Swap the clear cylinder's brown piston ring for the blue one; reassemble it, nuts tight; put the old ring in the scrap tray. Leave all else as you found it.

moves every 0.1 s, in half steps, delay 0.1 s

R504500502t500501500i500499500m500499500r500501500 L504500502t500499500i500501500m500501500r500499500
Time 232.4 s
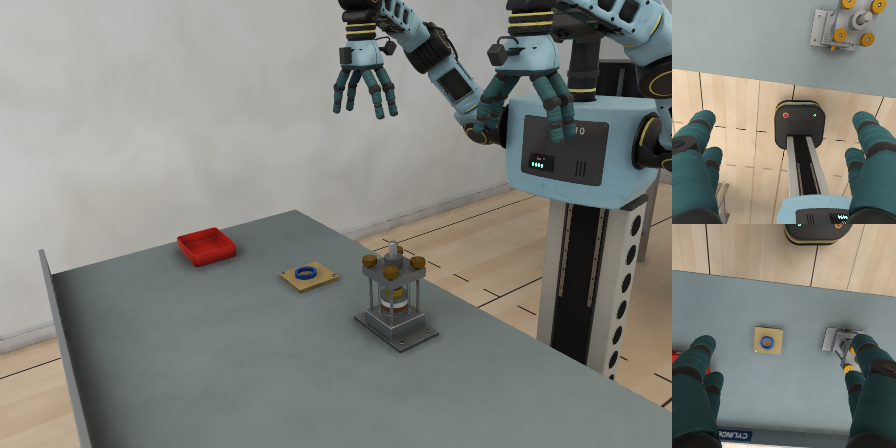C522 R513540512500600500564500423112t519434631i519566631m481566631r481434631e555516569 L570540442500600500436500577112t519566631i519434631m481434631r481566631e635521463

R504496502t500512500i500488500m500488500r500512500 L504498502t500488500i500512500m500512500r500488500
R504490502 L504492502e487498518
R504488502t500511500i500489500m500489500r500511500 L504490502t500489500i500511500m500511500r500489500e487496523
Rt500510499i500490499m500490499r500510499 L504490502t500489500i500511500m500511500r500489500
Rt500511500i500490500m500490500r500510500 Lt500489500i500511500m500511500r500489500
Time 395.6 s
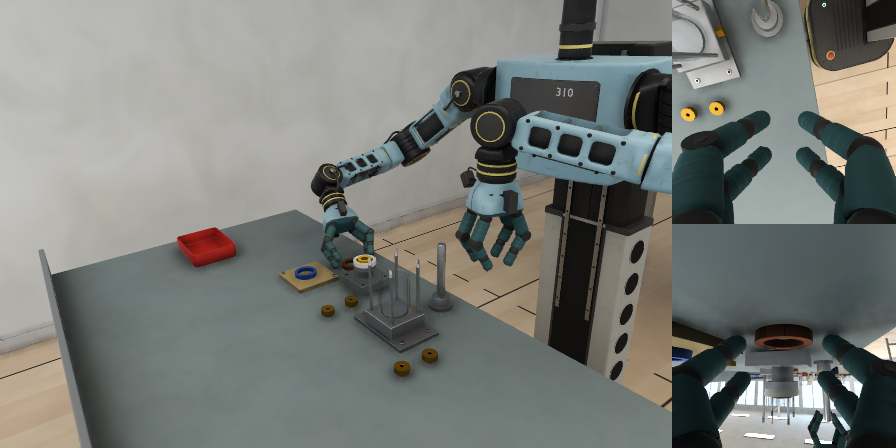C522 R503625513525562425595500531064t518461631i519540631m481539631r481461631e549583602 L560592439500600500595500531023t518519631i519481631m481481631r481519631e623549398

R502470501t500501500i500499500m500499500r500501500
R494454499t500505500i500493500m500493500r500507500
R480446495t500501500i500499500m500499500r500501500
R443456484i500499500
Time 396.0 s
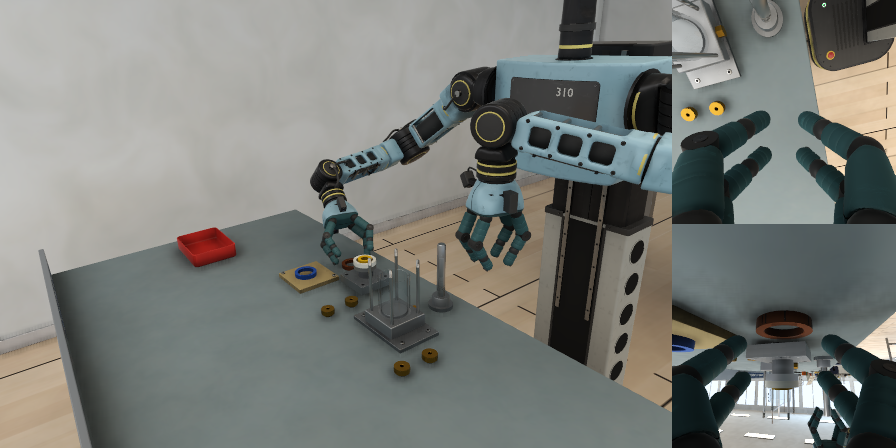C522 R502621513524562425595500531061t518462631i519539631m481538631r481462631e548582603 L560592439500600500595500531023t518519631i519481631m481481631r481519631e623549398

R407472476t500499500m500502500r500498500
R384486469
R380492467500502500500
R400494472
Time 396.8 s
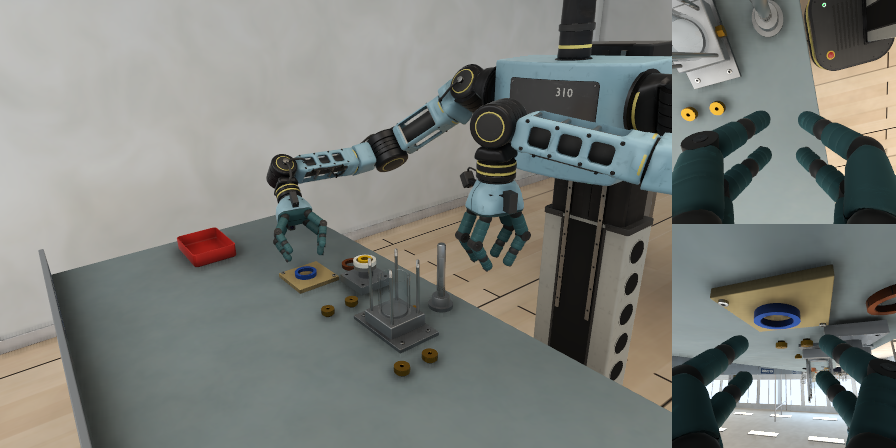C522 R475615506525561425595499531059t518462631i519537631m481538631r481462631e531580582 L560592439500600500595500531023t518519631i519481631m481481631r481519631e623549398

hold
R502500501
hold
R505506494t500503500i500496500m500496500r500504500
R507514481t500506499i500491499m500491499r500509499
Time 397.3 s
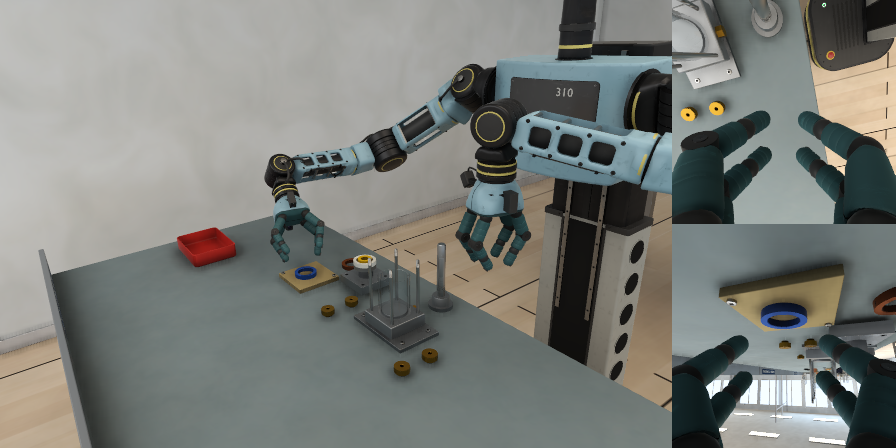C522 R474615506524562425595500531059t518462631i519537631m481538631r481462631e530580581 L560592439500600500595500531023t518519631i519481631m481481631r481519631e623549398

R511526472t500502500i500497500m500497500r500503500
R509532471i500501500m500501500
R510534478m500503501
R507532486i500502500r500498500
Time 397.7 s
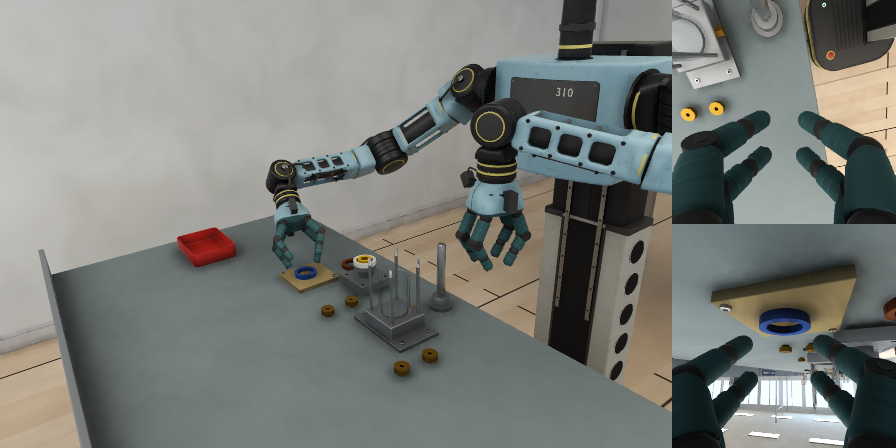C522 R475619502524562425595500530051t518466631i519533631m481533631r481467631e530581579 L560592439500600500595500531023t518519631i519481631m481481631r481519631e623549398

R504524495m500501500
R503514499
hold
Rt500506500i500494500m500494500r500506500
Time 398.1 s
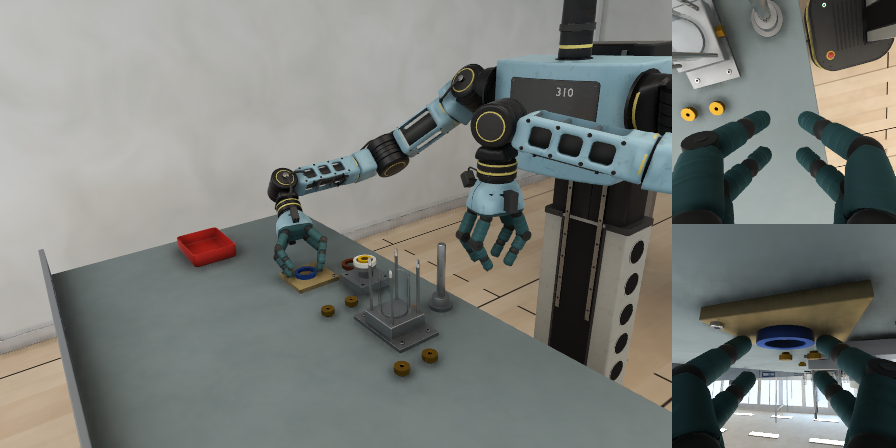C522 R476622500524561425595500530054t518465631i519535631m481535631r481465631e531582577 L560592439500600500595500531023t518519631i519481631m481481631r481519631e623549398

Rt500512500i500488501m500488500r500512500
Rt500506500i500495500m500495500r500505500
Rt501504499i500491499m500494499r500506499
R503508499t501505499i500485498m500491498r500509498 L500500500
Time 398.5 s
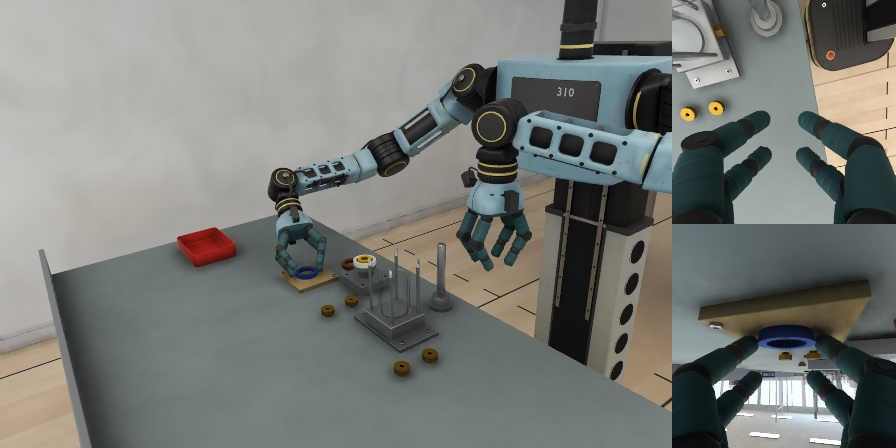C522 R476622501524562425595499530046t518472631i519534631m481528631r481473631e530582577 L560592439500600500595500531023t518519631i519481631m481481631r481519631e623549398

Rt501506499i500484498
Rt500507499i500484498m500491498r500508498
Rt500508499i500484498r500506499
R502506501m500496499
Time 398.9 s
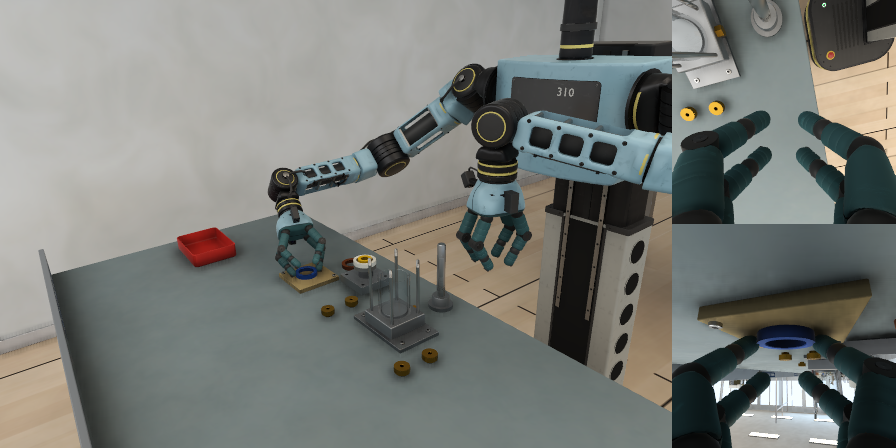C522 R476622500524562425595500530044t518472631i519532631m481520629r481480629e530582577 L560592439500600500595500531023t518519631i519481631m481481631r481519631e623549398

R500504500
hold
R502502501
R502500501
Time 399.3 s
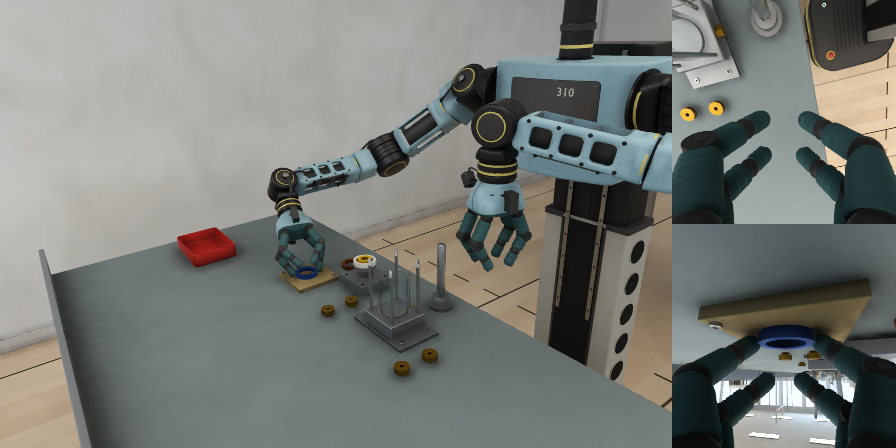C522 R476622500524562425595499530044t518472631i519532631m481516629r481484629e530582577 L560592439500600500595500531023t518519631i519481631m481481631r481519631e623549398

hold
R502496501
R503490499e502504496
R503482499
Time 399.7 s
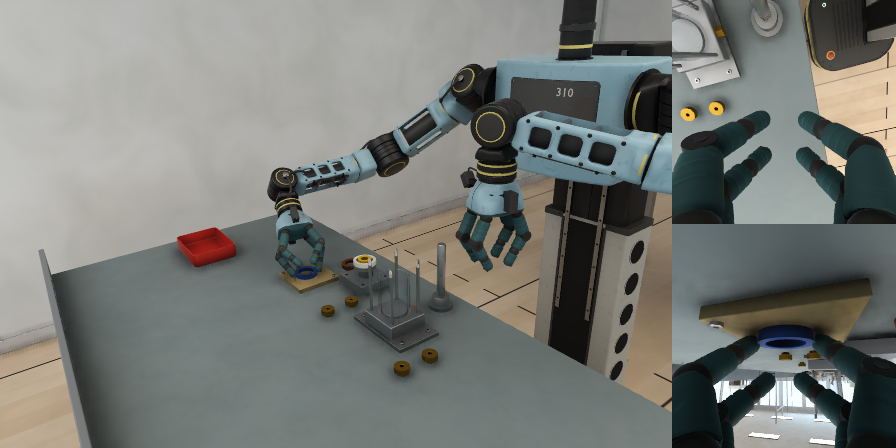C522 R476622500524562425595499530043t518472631i519531632m481516629r481484629e530582577 L560592438500600500595500531023t518519631i519481631m481481631r481519631e623549398

R503466499t500506499i500488498m500503501r500496501
R504450500t500504499i500491498m500506501r500494501
R507424499
R516402494m500504501r500496501
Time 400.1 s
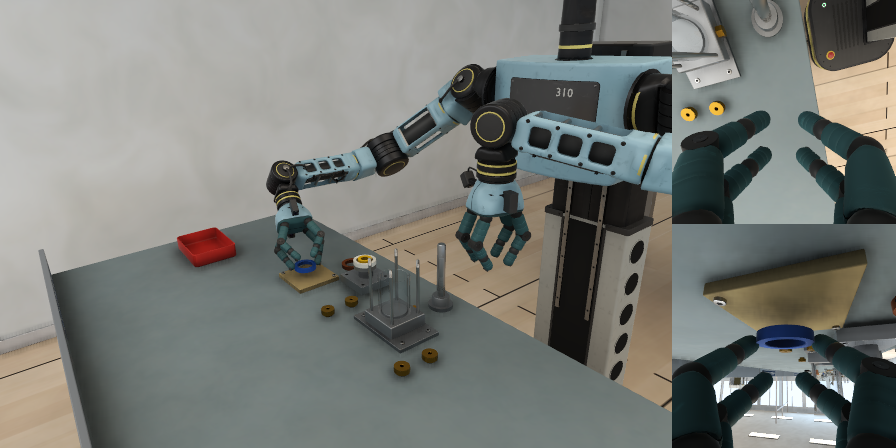C522 R476617500524562425595500530044t518471631i519531632m481519629r481481629e531582578 L560592439500600500595500531023t518519631i519481631m481481631r481519631e623549398

R543400479
R574414462t500506499m500500501r500500501
R600434448t500507499i500490499m500498500r500502500
R614450442498498499500t500508498i501488498m500497499r500503499e522516519
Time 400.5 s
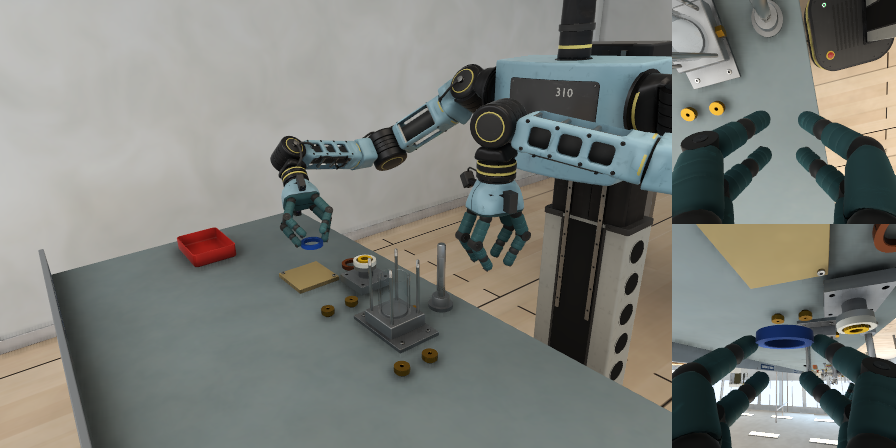C522 R483602496523562425595500530044t518471631i519531631m481522630r481478630e530579583 L560592439500600500595500531023t518519631i519481631m481481631r481519631e623549398

R621460436i501487498m500496499r500504499
R622464434t500509498i501486497m500496499r500504499
R624466435i501485497r500504499
R624466435i501485497
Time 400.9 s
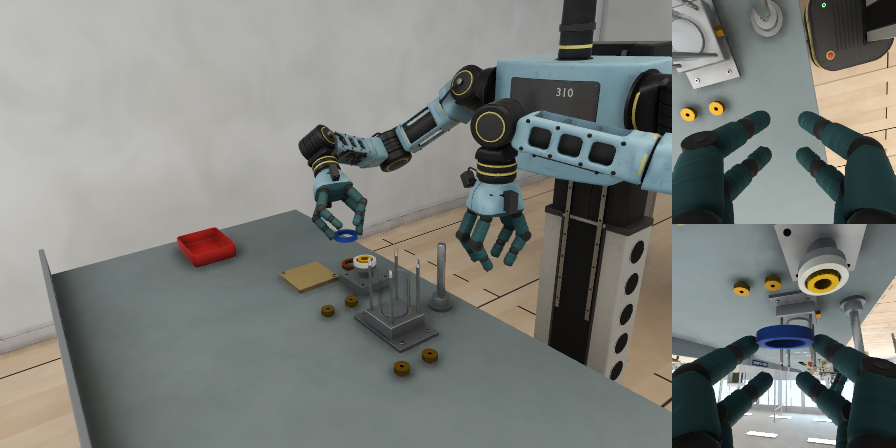C522 R502595486524562425595500530043t518472631i519531631m481518629r481482629e534581586 L560592439500600500595500531023t518519631i519481631m481481631r481519631e623549398

R624466435i501485497
R624466435
R621470438
R613474439e501524452
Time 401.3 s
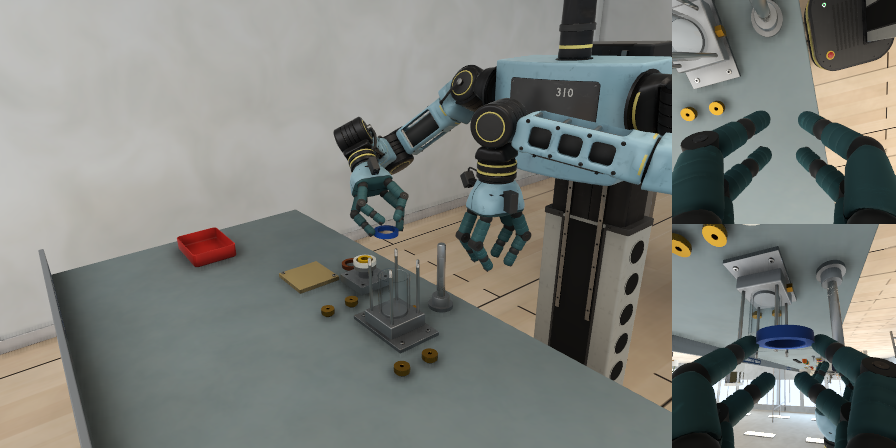C522 R522590476524562425595500530043t518472631i519531631m481517629r481484629e534583584 L560592439500600500595500531023t518519631i519481631m481481631r481519631e623549398

R605484444
R595492450
R576498461t500506500i501488498m500503501r500496501
R560502471t500504500i501491499m500505501r500494502
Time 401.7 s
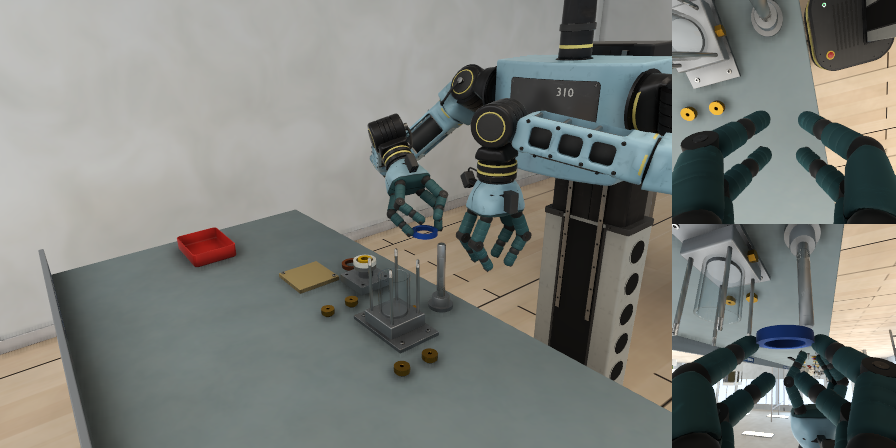C522 R539587467524562425595500531043t518472631i519531631m481517629r481484629e535587577 L560592438500600500595500531023t518519631i519481631m481481631r481519631e623549398

R536502484i501491499
R519502493t500505499i501492499r500496501
Ri501492498
hold
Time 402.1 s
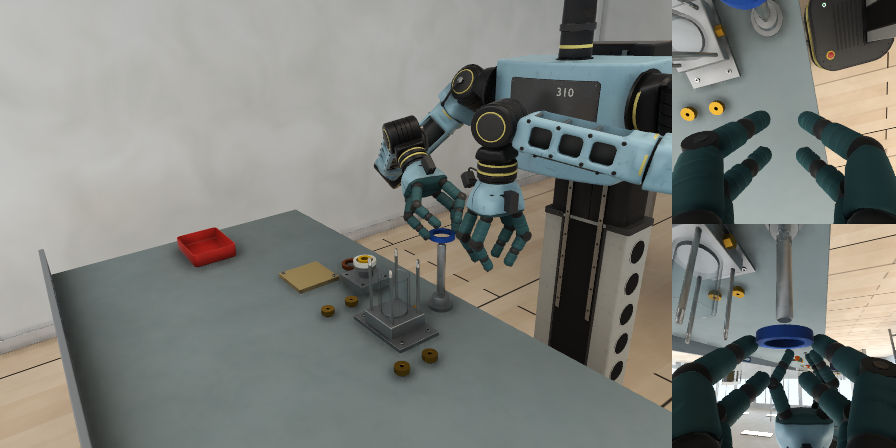C522 R545588464524562425595500531044t518471631i519531632m481521630r481479630e536589573 L560592438500600500595500531023t518519631i519481631m481481631r481519631e623549398

hold
hold
R500510500
R500520500
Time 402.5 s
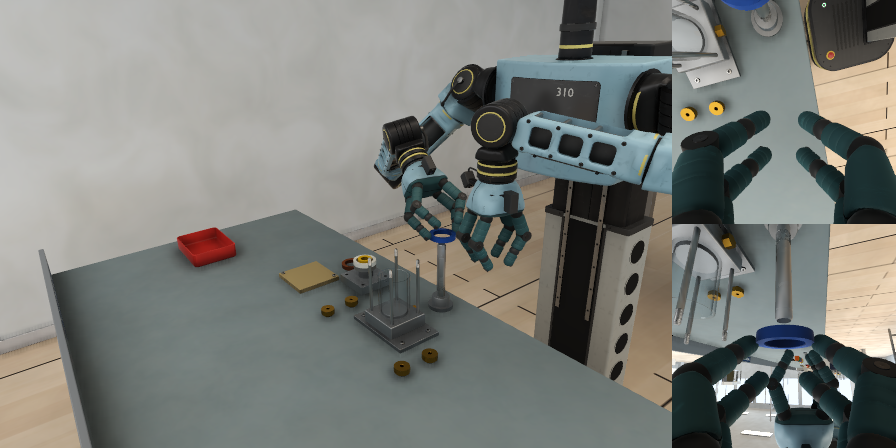C522 R545588464524561425595500531044t518471631i519531631m481522630r481478630e536589573 L560592438500600500595500531023t518519631i519481631m481481631r481519631e623549398

R500526500
R502530501
R502536501i501491499
R502548501i501491499
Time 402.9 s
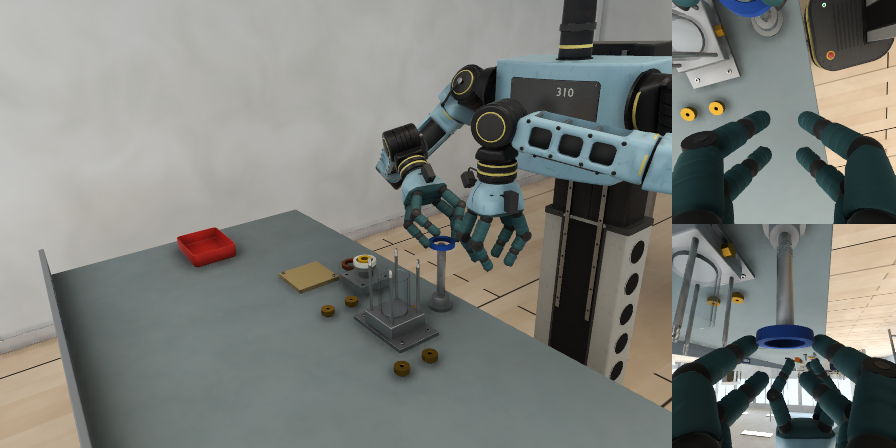C522 R545592463524561425595500531044t518471631i519531631m481522630r481478630e537590574 L560592438500600500595500531023t518519631i519481631m481481631r481519631e623549398

R502564501i501491499
R501576503i501491499
R501582503i501491499
R501582503i501491499
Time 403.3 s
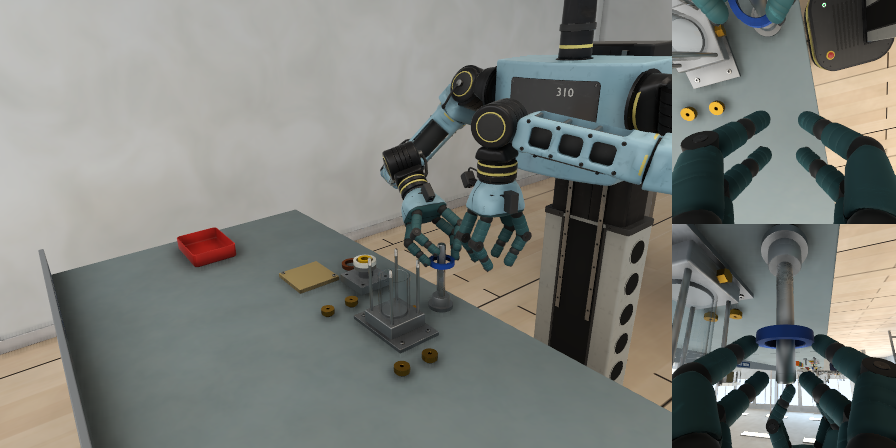C522 R544603463525561425595500531044t518471631i519531631m481522630r481478630e540592577 L560592438500600500595500531023t518519631i519481631m481481631r481519631e623549398

R503568504i501491498
R502552501i501491498
R502538501i501491498
R502528501i501492499
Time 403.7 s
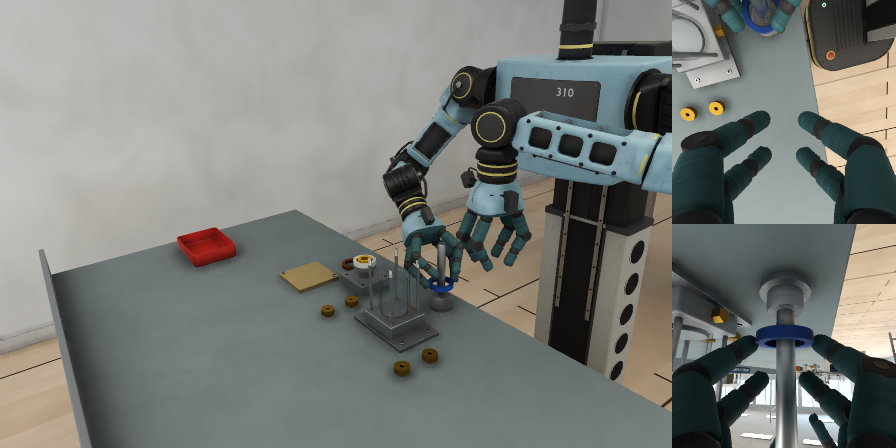C522 R544614463524561425595500531044t518471631i519531631m481522630r481478630e544594579 L560592438500600500595500531023t518519631i519481631m481481631r481519631e623549398

R501518503i501492499
Ri501492499
R502502501i501491499
Ri501491498
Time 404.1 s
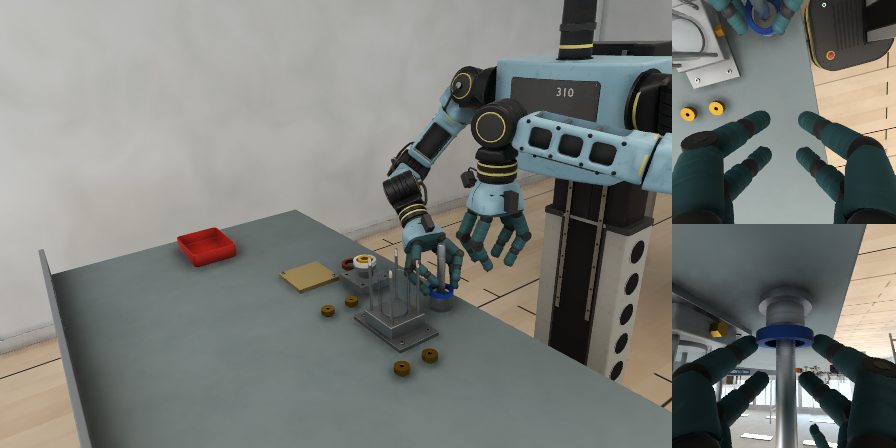C522 R544617464524561425595500531044t518471631i519531631m481522630r481478630e545594579 L560592438500600500595500531023t518519631i519481631m481481631r481519631e623549398

Ri501491498
Ri501491498
R502502501t500503500i501496500
R502508501t500501500i500500501
R504512502t500499500i500501500r500499500
R504514502
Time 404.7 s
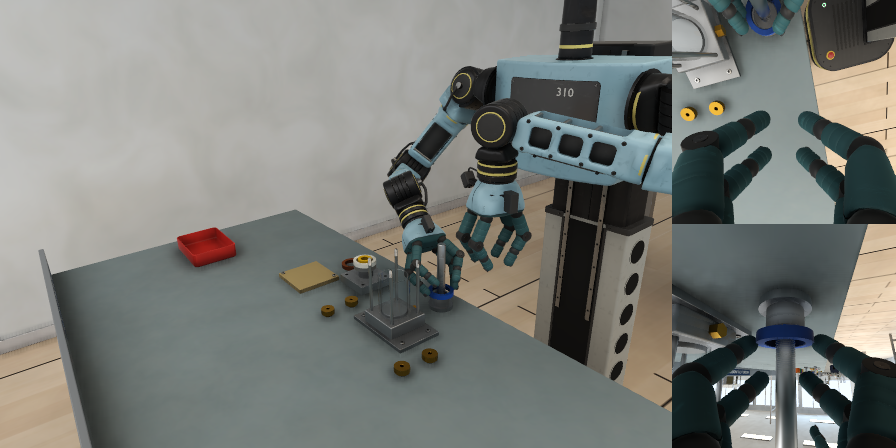C522 R545618463524561425595500531045t518471632i519532632m481522630r481478630e545595579 L560592438500600500595500531023t518519631i519481631m481481631r481519631e623549398

R502512501
hold
Rt500501500i500499500
hold
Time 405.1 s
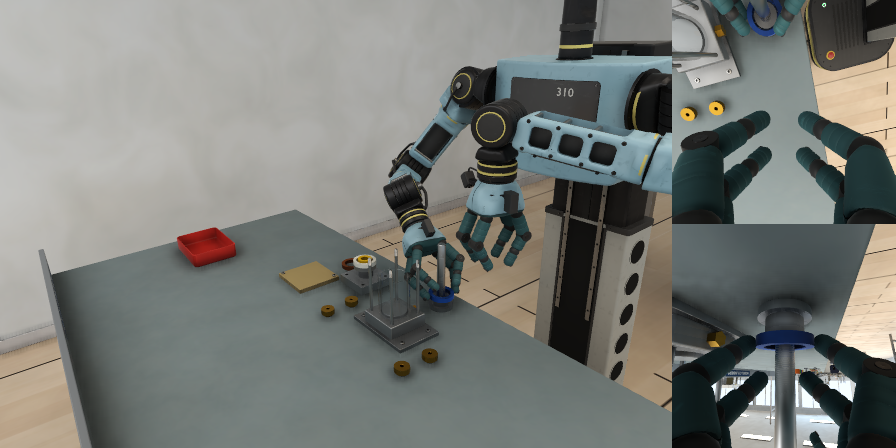C522 R545620463524561425595500531047t518469631i519533631m481522630r481477630e545595580 L560592438500600500595500531023t518519631i519481631m481481631r481519631e623549398

Rt500506500m500502501r500499501
Rt500502499i500498499m500501500r500501500
Rt500515496i500477494m500481494r500521493
Rt500527490i500458482m500463481r500538480
R502502501t500533485i500450474m500458473r500542472
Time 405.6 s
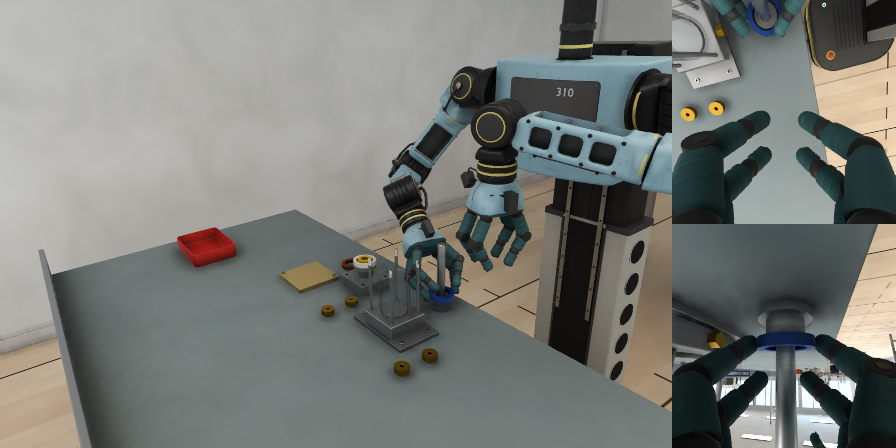C522 R545620463524561425595500531044t518472631i519532631m481520630r481480630e545595580 L560592438500600500595500531023t518519631i519481631m481481631r481519631e623549398

R501506503t500528489i500456480m500476485r500523485
R503510504t500525491i500461484m500483491r500516491
R503514504t501520494i500467488m500489495r500511495
R502518501t501517495i500471491m500492497r500507497
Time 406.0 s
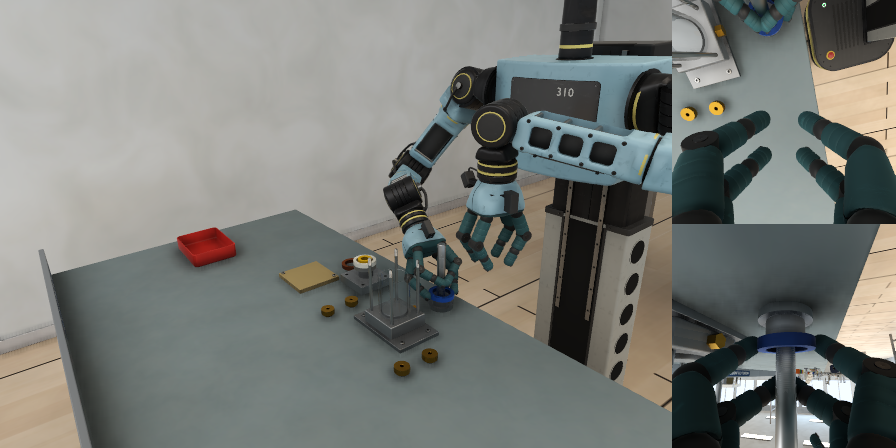C522 R545620463524561425595500531041t518473630i519531631m481505625r481495625e546595580 L560592438500600500595500531023t518519631i519481631m481481631r481519631e623549398

R502518501t501514497i500475494m500495499r500504499
R502518501t500512498i500478495m500498500r500502500
R502518501t500511498i500480495m500499500r500500501
R502516501t500510498i500483496m500501500r500499500
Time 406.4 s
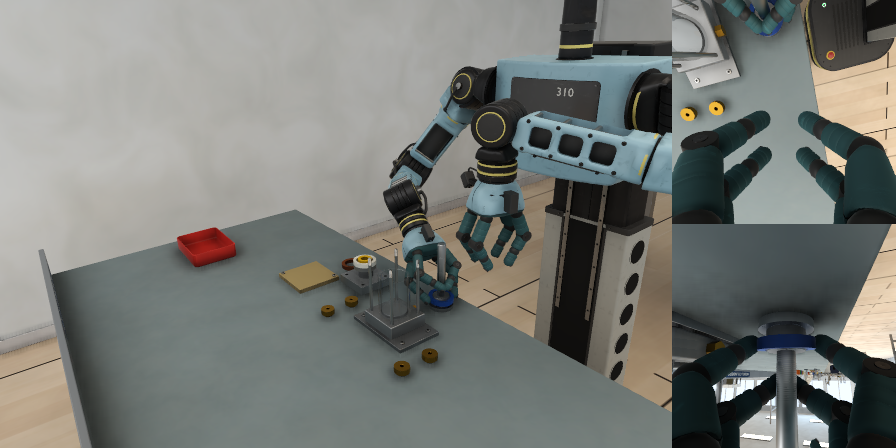C522 R545622464524561425595500531043t519473630i519531631m481506627r481494626e546595580 L560592438500600500595500531023t518519631i519481631m481481631r481519631e623549398

Rt500509499i500485497m500503501r500498501
Rt500508499i500486498m500504501r500497501
Rt500507499i500487498m500504502r500496502
Ri500488498m500503501
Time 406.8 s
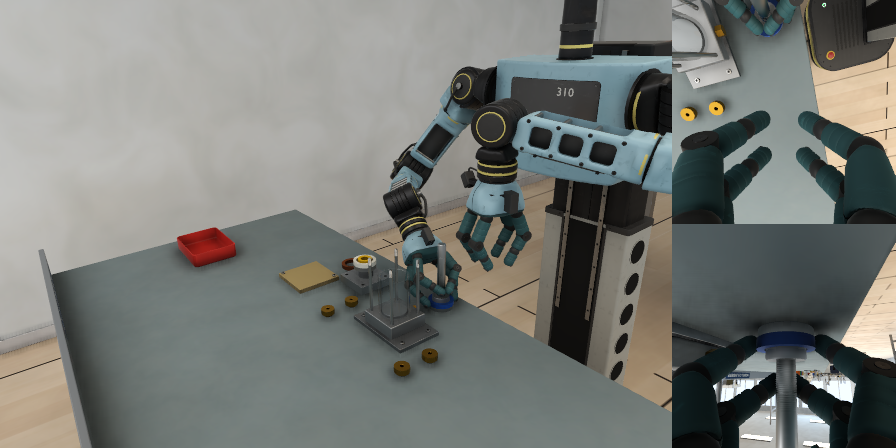C522 R545624464524561425595500531043t518472631i519531631m481509627r481492627e547596580 L560592438500600500595500531023t518519631i519481631m481481631r481519631e623549398

hold
Rt500506499i500490499r500499500
Rt500502500i500497500m500499500r500501500
Rt500499500i500501500m500501500r500500499
Rt500497500i500503500m500503500r500498500
Rt500495500i500505500m500505500r500495500
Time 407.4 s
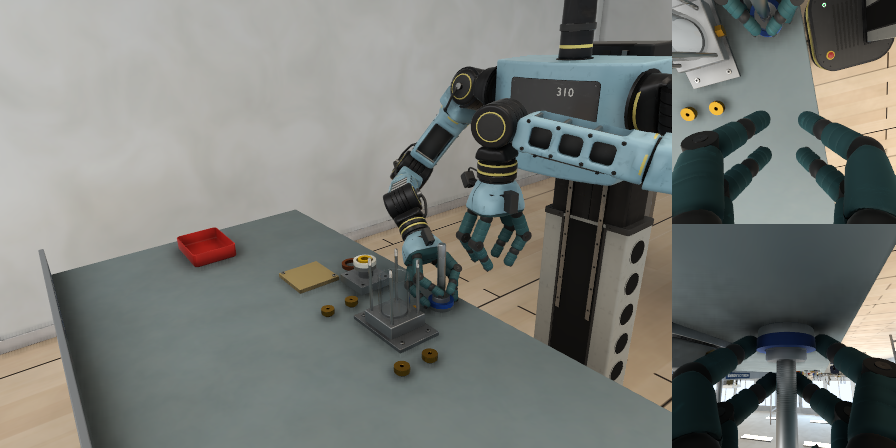C522 R545624464524561425595500531045t518471631i519533631m481511628r481489629e547596580 L560592438500600500595500531023t518519631i519481631m481481631r481519631e623549398

Rt500485499i500515499m500524502r500475502
Rt500489500i500511500m500524503r500475503
Rt501495500i500505500m500521502r500478502
Ri500497500m500512500
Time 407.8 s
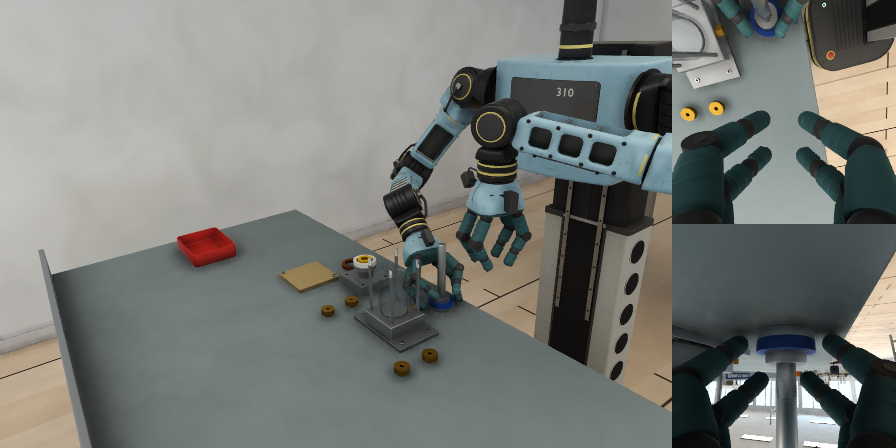C522 R545625464524561425595500531067t518460631i519543631m481527631r481473630e547596580 L560592438500600500595500531023t518519631i519481631m481481631r481519631e623549398

Rm500506500
R502496501t500504500i500495500m500499500r500501500
R500484509i500495500m500498500r500502500
R498464517i500495500m500494500r500506500
